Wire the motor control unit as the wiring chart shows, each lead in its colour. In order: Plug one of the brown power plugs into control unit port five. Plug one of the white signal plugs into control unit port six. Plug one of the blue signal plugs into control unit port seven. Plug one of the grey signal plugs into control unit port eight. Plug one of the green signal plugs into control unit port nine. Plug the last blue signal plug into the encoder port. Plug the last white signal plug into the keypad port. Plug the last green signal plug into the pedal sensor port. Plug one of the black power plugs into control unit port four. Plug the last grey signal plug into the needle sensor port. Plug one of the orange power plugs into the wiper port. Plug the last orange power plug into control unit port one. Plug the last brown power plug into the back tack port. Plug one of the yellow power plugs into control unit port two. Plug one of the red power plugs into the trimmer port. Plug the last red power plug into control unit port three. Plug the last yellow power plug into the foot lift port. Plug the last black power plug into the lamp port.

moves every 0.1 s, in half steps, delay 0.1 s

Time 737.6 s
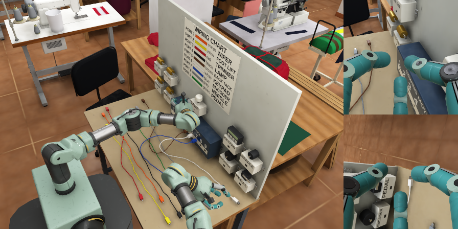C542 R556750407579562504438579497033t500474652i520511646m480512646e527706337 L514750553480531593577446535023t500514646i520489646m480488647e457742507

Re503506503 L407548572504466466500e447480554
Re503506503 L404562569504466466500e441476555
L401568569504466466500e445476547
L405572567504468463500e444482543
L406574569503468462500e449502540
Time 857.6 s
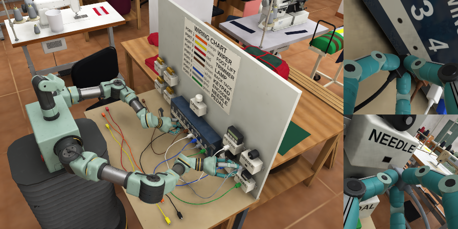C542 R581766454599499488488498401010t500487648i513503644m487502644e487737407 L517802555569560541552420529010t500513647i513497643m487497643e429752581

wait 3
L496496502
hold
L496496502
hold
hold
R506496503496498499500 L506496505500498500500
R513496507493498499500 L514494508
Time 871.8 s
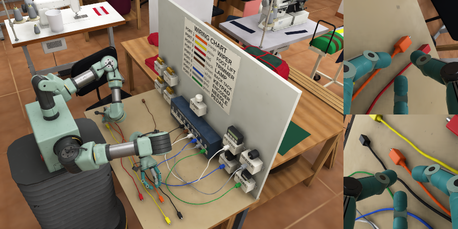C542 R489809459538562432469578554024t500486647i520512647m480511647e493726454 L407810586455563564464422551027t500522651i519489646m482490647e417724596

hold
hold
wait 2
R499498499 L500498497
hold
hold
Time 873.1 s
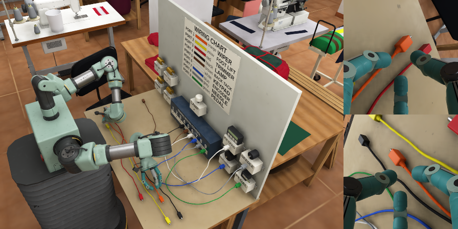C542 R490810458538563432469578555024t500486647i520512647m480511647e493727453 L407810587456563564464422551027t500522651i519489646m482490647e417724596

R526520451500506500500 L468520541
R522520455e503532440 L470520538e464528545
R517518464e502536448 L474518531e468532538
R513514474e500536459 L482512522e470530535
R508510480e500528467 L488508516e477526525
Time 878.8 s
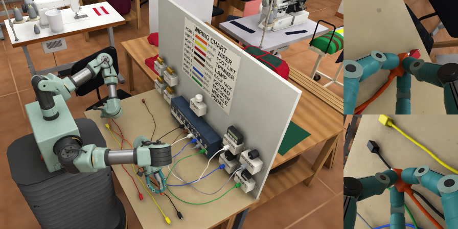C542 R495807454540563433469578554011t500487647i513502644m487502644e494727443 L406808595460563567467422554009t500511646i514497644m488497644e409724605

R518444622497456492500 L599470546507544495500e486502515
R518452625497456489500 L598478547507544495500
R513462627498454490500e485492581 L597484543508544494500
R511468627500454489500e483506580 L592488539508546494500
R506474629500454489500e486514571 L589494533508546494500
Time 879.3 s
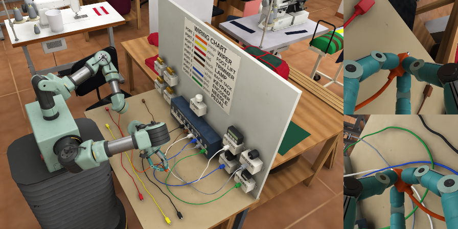C542 R500795480562558447460581542011t500487647i513502644m487502644e490719462 L427801605484561577482421559009t500510646i514497644m488497644e406723607

R504478629501454487500e486522568 L586498528508546494500
R501482632501454487500e487530564 L581504521510546493500
R501484632502454486500e485528560 L578508515510546493500
R499488630502454486500e485532557 L574508511508544494500
R499490630502454486500e485530552 L571506509508544497500
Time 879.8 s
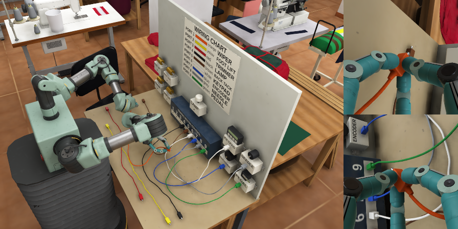C542 R501791508580552470455585527011t500487647i513502644m487502644e487722477 L446801611513557581498418557009t500510646i514497644m488497644e402735612

R497492630501452487500e488542546 L568502506508546497500
R497494630501452487500 L564500505508546500500
R495496632502452489500 L562494503507546501500
R495498629501452490500 L561492502506546503500
R495500629498452493500 L561488499504548504500
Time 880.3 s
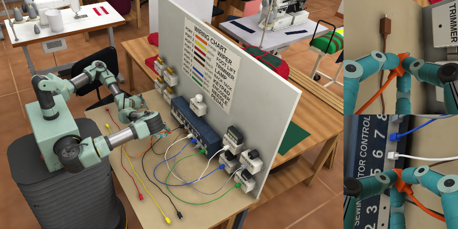C542 R501789540590543503457589512011t500487647i513502644m487502644e484733487 L463802613540552575516415550009t500510646i514497644m488497644e395746617

R492504626496452496500 L557486498503548506500
R491508622490454502500 L557482498505548507500
R486514615488456508500 L555482499505546507500
R484520603482458513500 L558482502505546507500
R485528590480462519500 L558486502505544507500
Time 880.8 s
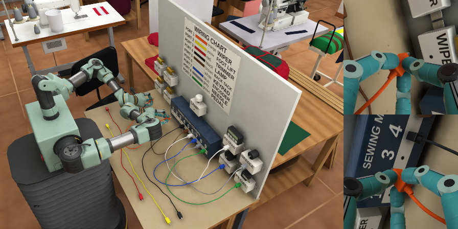C542 R500791564586544526456590494010t500487647i513502644m487502644e482743491 L475800613559552562534415540009t500510646i514497644m488497644e391744619

R493534575478468521500 L560490506505542507500
R501538564481476521500 L558498508503536506500e506484497
R515538546488484513500 L550510511
R524534530 L540518513501512501500
R520522513 L523516508
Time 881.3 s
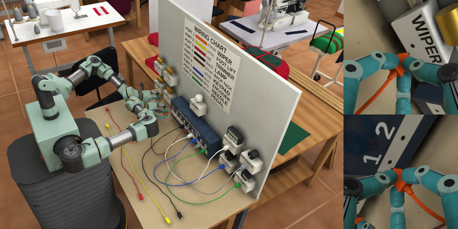C542 R499799581573558535449581472010t500487647i513502644m487502644e479744497 L488799615571554545547416527009t500510646i514497644m488497644e390740620

L511508502
hold
hold
hold
hold
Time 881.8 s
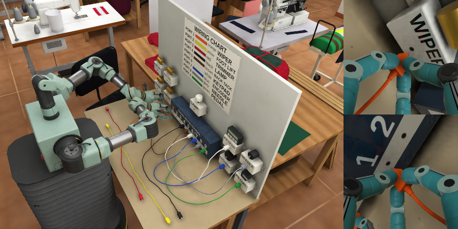C542 R501802584572559536448581471010t500487647i513502644m487502644e478746497 L491802616572554544547416526009t500510646i514497644m488497644e391741619

hold
hold
R500496494 L498496496
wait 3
R503496500500498500500 L504496498496500499500
R509496502499498501500 L510496501492500500500
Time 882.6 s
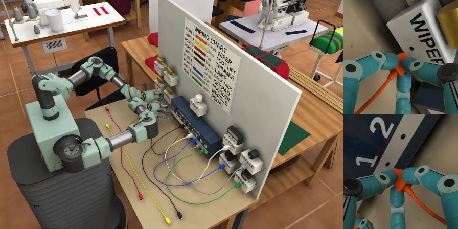C542 R501802583572559536448580471010t500487647i513502644m487502644e478746497 L491802616572554544547416526009t500510646i514497644m488497644e391741619

R510496504 L513496504
R510496504 L513496504
R509498502 L510496504
R510498504 L510496504
R510498504 L510496504
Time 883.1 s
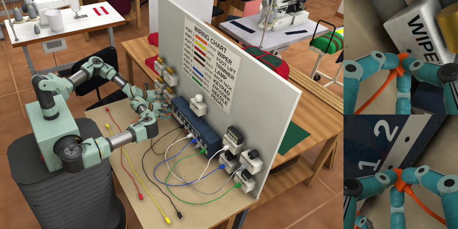C542 R504802584571560536448580470010t500487647i513502644m487502644e478746497 L493802617572556542548417529009t500510646i514497644m488497644e392740619

R510496504 L510496504t500505501
Lt500508502
R507498501 Lt500511503
hold
Lt500499500
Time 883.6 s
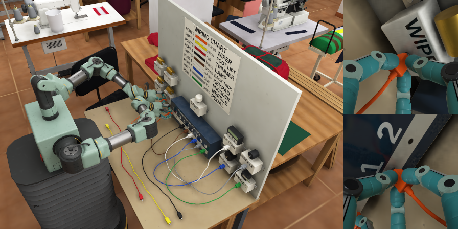C542 R504802585571560537448580470010t500487646i513503644m487503644e478747498 L494802618571556542548417529013t500517647i514497644m488497644e393740618

Lt500495499
hold
Lt500493499
hold
hold
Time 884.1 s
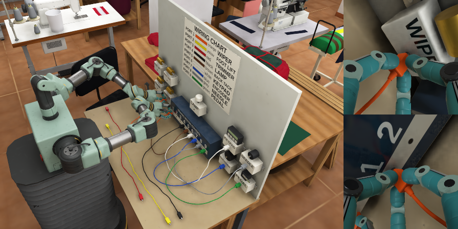C542 R504802585571560536448580470010t500487646i513503644m487503644e478747498 L494802618571556542548417529010t500513647i514497644m488497644e393741618

L506496500t500494499
Lt500492498
Lt500490497
hold
Lt500499498
hold
Lt500499496
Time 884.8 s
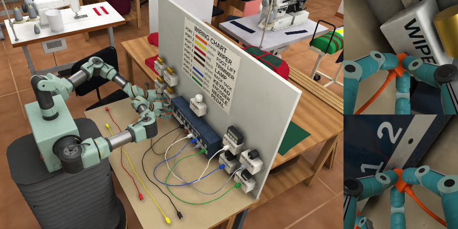C542 R504802585571560536448580470010t500487646i513503644m487503644e478747498 L494802617571556542548417529009t500512647i514496645m488497644e393741618

Lt500497496
Lt500495496
Lt500494499
hold
Rt500503500
Rt500506501 Lt500501502
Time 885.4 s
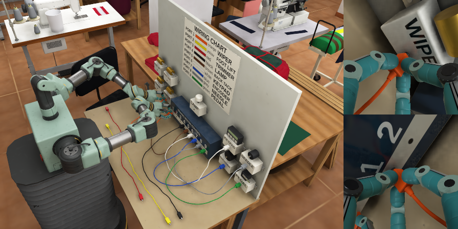C542 R504802585571560536448580470010t500487646i513503644m487503644e478747498 L494802617571556542548417529008t500509645i514496645m488497644e393740618

Rt500508500 Lt500503503
Rt500510499 Lt500503503
Rt500511497m522494487 Lt500503503
Rt500511495i478493487m522493487 Lt500500501
Lt500497499
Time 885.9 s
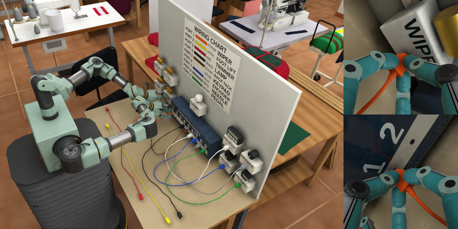C542 R504801585571560537448580470009t500491649i513505645m487505645e478747498 L494801618572556542548417529010t500513649i514496644m488497644e393741618

hold
hold
hold
R507502495 L503498503500500497500
R510502495 L504498504501500496500
R514502497 L507498507
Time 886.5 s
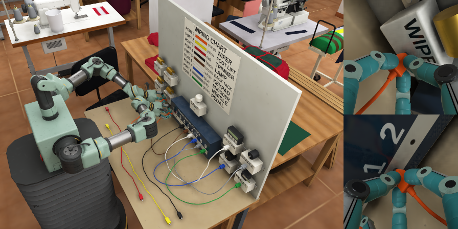C542 R505801585571560537448580470009t500491648i513506645m487505645e478746498 L494801618572555542547417529010t500512649i514496644m488497644e393741618

R518502501 L512498508
hold
hold
hold
hold
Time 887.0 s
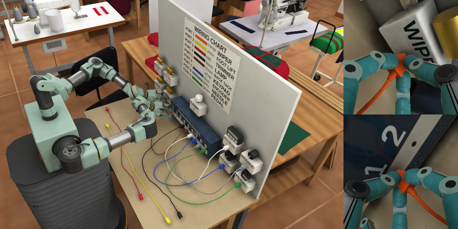C542 R505801585571560537448580470008t500492648i513506645m487506645e478747498 L495801618573555542546416529010t500512649i514496644m488497644e393741618

R516504501 L510500507504500496500
R516504504 L512500508504500493500
R519504504 L515502511504500493500
R523504505 L518500513504498496500
R526504505 L520500513
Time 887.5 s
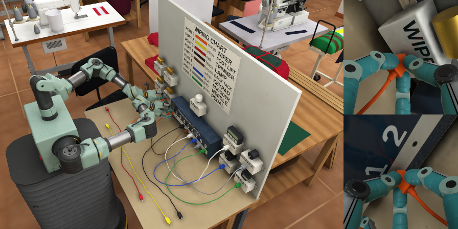C542 R505801586571560537448580470008t500492647i513507645m487506645e477747498 L495802618574552542544415528009t500511648i514496644m488497644e393743618

R527504506 L522498515
hold
Lt500498497
R514506499 L510500507t500497496
R508504497 L506500503t500497494
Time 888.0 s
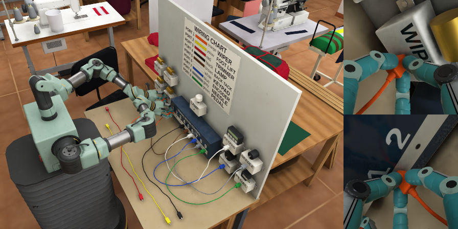C542 R507801586571560537448580470008t500493647i513507645m487507645e477747498 L496801619574552543544414527009t500511648i514496644m488496644e394743618

R504504496 L501498499t500495495
R501502496 L500498497t500495497
R501502496 Lt500496500
hold
Lt500501503
